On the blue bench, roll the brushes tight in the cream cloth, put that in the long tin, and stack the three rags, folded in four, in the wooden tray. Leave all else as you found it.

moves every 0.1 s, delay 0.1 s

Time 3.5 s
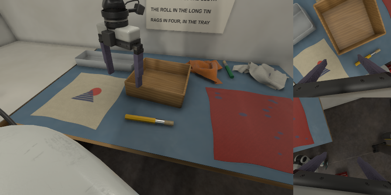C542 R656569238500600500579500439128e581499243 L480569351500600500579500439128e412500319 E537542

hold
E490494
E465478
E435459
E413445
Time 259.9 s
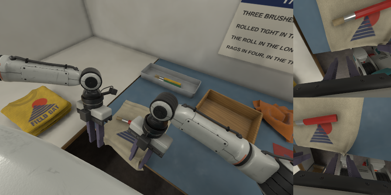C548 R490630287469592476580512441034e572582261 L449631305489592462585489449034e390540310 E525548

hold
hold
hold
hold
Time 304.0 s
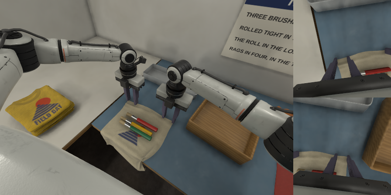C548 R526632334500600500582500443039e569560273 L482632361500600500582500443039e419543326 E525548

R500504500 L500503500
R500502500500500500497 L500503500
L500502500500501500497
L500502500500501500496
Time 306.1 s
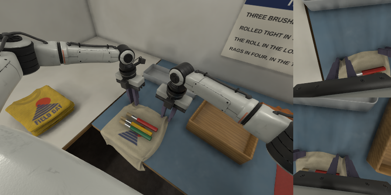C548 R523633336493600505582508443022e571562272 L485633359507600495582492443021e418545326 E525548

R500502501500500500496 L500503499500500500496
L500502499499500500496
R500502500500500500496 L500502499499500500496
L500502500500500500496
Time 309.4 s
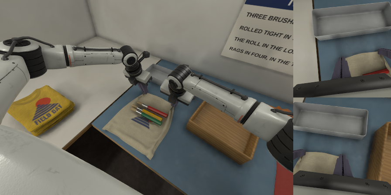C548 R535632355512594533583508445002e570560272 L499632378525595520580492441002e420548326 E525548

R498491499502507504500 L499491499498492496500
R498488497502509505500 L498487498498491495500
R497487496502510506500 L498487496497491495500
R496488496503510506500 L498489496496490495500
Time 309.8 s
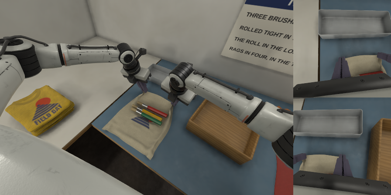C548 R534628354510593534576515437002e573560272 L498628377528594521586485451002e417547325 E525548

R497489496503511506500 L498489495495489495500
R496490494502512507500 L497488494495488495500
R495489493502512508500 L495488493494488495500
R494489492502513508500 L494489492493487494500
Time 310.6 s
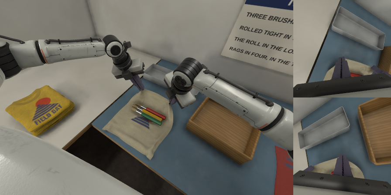C548 R529618348503592539542534416002e580562268 L494618370536592516593466490002e407545321 E525548

R493495490501511506500 L494494490494490496500
R493495490501510506500e505503499 L494495490494490496500
R494495490501509506500 L493495490495490497500
R494495490501509506500 L493495490495491497500e490496494
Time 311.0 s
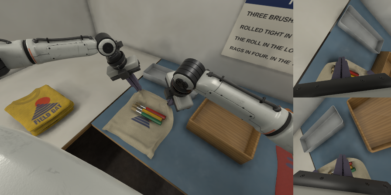C548 R527614343500591541524540412002e582562267 L491614366538591514591460508002e402544318 E525548

R492496490500508506500 L493495490495493498500
R493498490500506504500 L493497490496494498500
R493498490500505503500 L493499490497495498500
R493500490500504502500 L493500490498496499500
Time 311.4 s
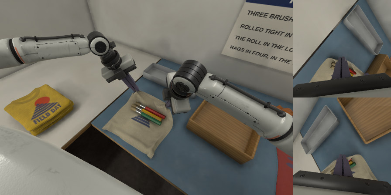C548 R523612339498591542511542410002e583565266 L488612361540591513588458521002e397542315 E525548

R493502490500503501500 L493501490499497500500
R493503490500502501500 L493503490499498500500
R494503490500502501500 L493504490499498500500
R494505490 L494505490
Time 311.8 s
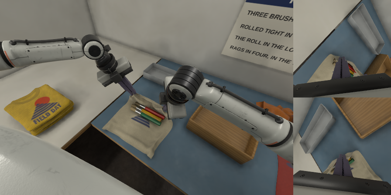C548 R520613334498591542506542410002e583567265 L485613357540591513587458525002e393542312 E525548

R493507490499501501500 L493506491499499500500
R493507491 L493508491
R494507492500501500500 L494508491
R496505494 L496505495
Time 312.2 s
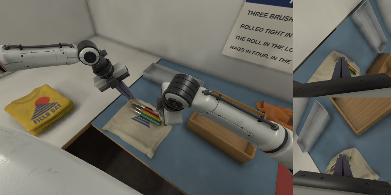C548 R517616330498591542504542409002e582569264 L482616353540591512587458527002e390542309 E525548

hold
hold
hold
hold
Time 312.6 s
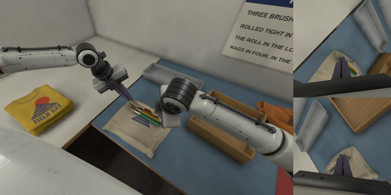C548 R517617329498591542504542409002e582570264 L481617352540591512587458527002e389543309 E525548

hold
R497503496 L498503496
R495506491e500502499 L495506493
R494507490e500502499 L494507492
R494507491 L494507493
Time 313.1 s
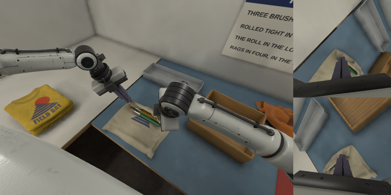C548 R515618327498591542504542409002e582571264 L480618350540591512587458527002e388543307 E525548

R494508491 L495508494
R495508492 L495508494
R496508494 L496508495
R496509494 L496508495
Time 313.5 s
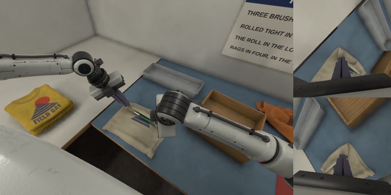C548 R513622323498591542504542409002e581573263 L478622347540591512587458527002e386543305 E525548

R497509495 L497508495
R497509496 L497509495
R497509496 L496510496
R498509497 L497509497
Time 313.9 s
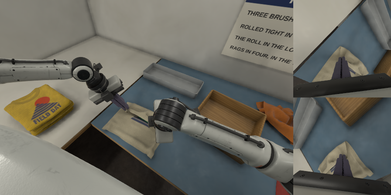C548 R511626321498591542504542409002e580575262 L476626345540591512587458527002e385544304 E525548

hold
R501502499
hold
hold
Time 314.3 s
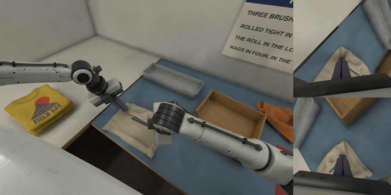C548 R511628321498591542504542409002e580577261 L476627344540591512587458527002e384544304 E525548

R501497501502491498500 L501497502502508499500
R502493503504482497500e515489499 L502494503504517497500
R502492504504480496500e517487499 L502492504505520497500
R502492504505480496500e516489498 L502492504506520497500
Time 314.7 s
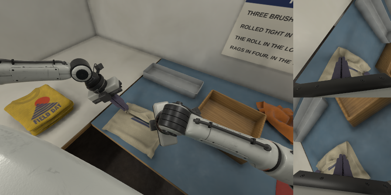C548 R511626321493589545521545413002e583575261 L476626345544589509589455510002e384544303 E525548

R502493503505480496500e516489497 L502493503506520497500
R502492503506480495500 L502493502507520496500
R501493502506480494500 L503493502508520496500
R501495502506481494500 L502494502508520496500
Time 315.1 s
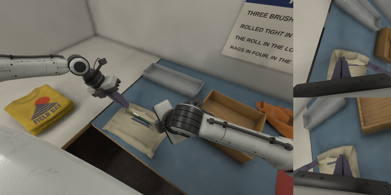C548 R512622323485586549550549428002e590570259 L477622346551586503584451479002e384544303 E525548

R501494502506481494500 L501495501508520496500
R501495501507481494500 L501495501509519496500
R500497501507481493500e511488498 L500497501510519497500
R500497501507481492500 L500498500510519497500
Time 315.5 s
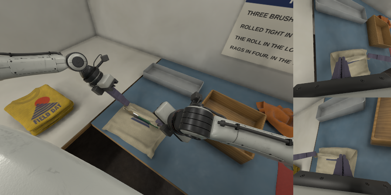C548 R513620323479583552572549452002e595566258 L478620347556583498570451449002e384544303 E525548

R500497500507481492500 L500498500510519496500
R499498499507481492500 L500498499511519495500
R499498499508481491500 L500498499511519495500
R499499499508481491500 L499498499511519496500e501499501
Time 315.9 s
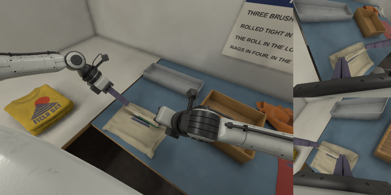C548 R512619323473580554589542481002e599561257 L478619347560579494548457424002e383545303 E525548

R499499499509481491500 L499499498512520496500
R499499498509481491500 L499499498513519495500
R499499497509481490500e505487500 L498499498513519495500
R498498498509482490500 L497498498513519495500
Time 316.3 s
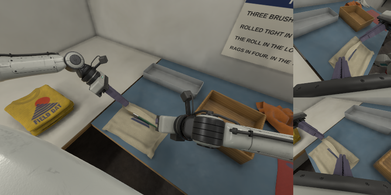C548 R512619323468576556595529514002e602557256 L478619346564576490520470407002e383545303 E525548

R498499497509482490500 L497499498513518495500
R499499496510482490500 L498499498514518495500
R499499497510482489500 L497499498514518495500
R499500497509483488500e501485503 L496499498514518495500
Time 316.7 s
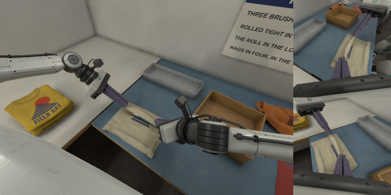C548 R511618322463573558590510543002e603552256 L477618345567573486490490401002e383546302 E525548

R499500497509483488500 L496500498514517495500
R499500496510483488500 L497500498515517495500
R499500496509484488500 L497499498515517495500
R499500497509484488500 L496500498515516496500
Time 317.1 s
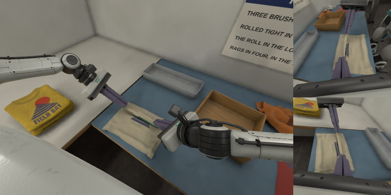C548 R510618320461570559574487565002e603547257 L476618343569570483464513407002e383546301 E525548

R499500497509485488500e496484505 L496500499515515496500
R500500497509485488500 L497499499515515496500
R500501497508485487500 L497500499516515497500
R500501497508486487500 L497501499516514497500
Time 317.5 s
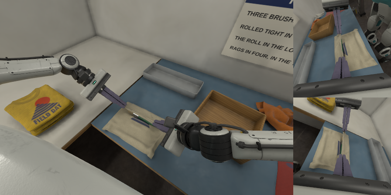C548 R509618319459569559552465578002e602541259 L475618342570569482446535424002e382547300 E525548

R499501497508487487500 L497501499516514497500
R499501498509487486500 L497501499516514497500
R500502498509486486500 L497502499516514497500
R499503498508486486500 L498502499516514497500
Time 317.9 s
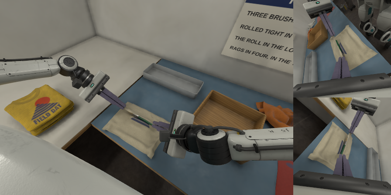C548 R508618319460569560526446580002e599535261 L475618341570569483434554448002e381546299 E525548

R499503498508487486500 L498503499517513497500
R499503498509487485500e484485509 L498503499517513497500
R499503497509487485500 L498503499517513498500
R499503498508488485500 L498503498517513498500
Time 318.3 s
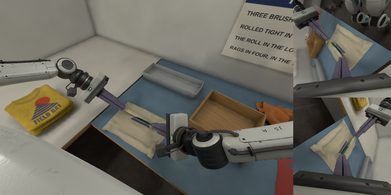C548 R508620318463570561495433574002e594529265 L474620341570570486429567478002e380546298 E525548

R499503498508488485500 L498503498517513498500
R499503498507488486500 L498503499516512498500
R500503499505492490500 L499503499511508499500
R500501500503496494500 L500501499506504500500
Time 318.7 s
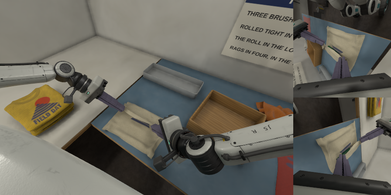C548 R507621317467570563467429562002e585523269 L473621340570570491430571510002e378545296 E525548

R500501499501497496500 L500501500504503500500
R500501499501498497500 L500501499503503500500
R500501500502498497500 L500501499503502499500
R499501500501497497500 L500500500504502499500
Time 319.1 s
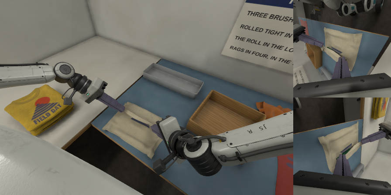C548 R507621317468571563461429559002e583522269 L474621339570571491431571516002e378545295 E525548

R499500500501497497500e496497501 L501500499504503500500e499507497
R500500500502498496500e491494502 L502501499503503500500e499513495
R500501499502498496500 L499502499503503500500e498513494
R499501499501498498500 L497500501503501500500e498509494
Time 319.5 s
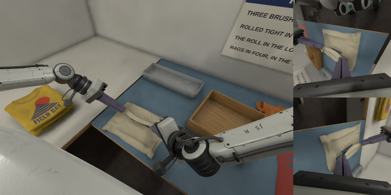C548 R507622317469571564455430556002e581520270 L474622339570571492432570523002e377547294 E525548

R500500500
hold
hold
L500500500
hold
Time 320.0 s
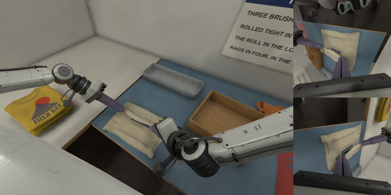C548 R507622317469571564454430555002e580520270 L473622339570571493432569524002e377549292 E525548

hold
R500502499 L499502499
R499504498 L498504497e499507496
R499505497 L497505496e498511493
R499506497 L497506496e499509495
R499507497 L498506498e500509496
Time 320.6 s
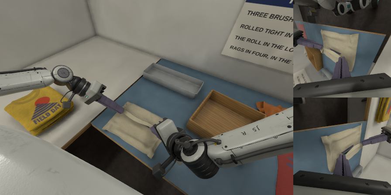C548 R507623316469571564454430555002e580521271 L472623338570571493432569524002e376552291 E525548

R499507498 L497507498e500510495
R499507497 L497508498e500510495
R498508497 L498508498e501511496
R499506498 L498506499
